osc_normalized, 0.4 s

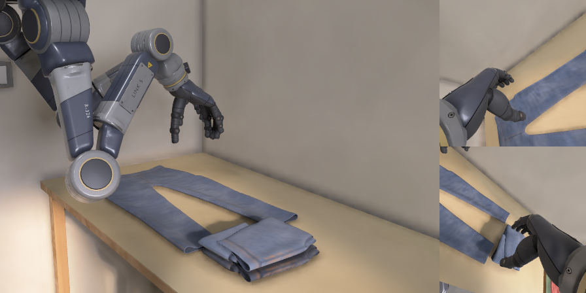R 373 -251 278, 0 0 -100, 100 0 0, 80, tips 15 -1 124, 21 94 126, 4 95 125, -12 95 122, -28 96 107. L 589 64 239, 0 0 -100, -100 0 0, 81, tips 15 1 124, 21 -94 126, 4 -95 125, -12 -95 122, -28 -96 107. Base. Camera -256 -1179 533, 59 77 -24, 80 -60 1

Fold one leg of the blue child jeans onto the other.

[0.347, 0.029, -0.087, 0.000, 0.000, 0.000, -0.23, 0.001, 0.046, -0.001, 0.000, -0.032, -0.002, 0.000, -0.044, 0.000, 0.000, -0.042, 0.000, -0.002, -0.044, 0.015, 0.055, 0.271, -0.074, 0.000, 0.000, 0.000, -0.23, 0.001, -0.046, -0.001, 0.000, 0.032, -0.002, 0.000, 0.045, 0.000, 0.000, 0.042, 0.000, -0.002, 0.044, 0.015, 0.000, 0.000, 0.000]
